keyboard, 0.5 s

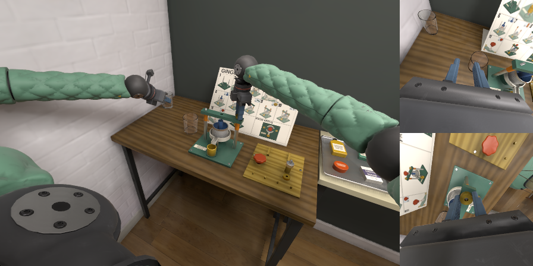R 174 412 710, 0 100 0, 11 0 -99, 27. L -167 390 820, 37 60 71, 89 0 -46, 31. Base. Head 41 35. Camera 611, 0 58 81, 100 0 0

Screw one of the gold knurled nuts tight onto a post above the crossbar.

R> e48 x6
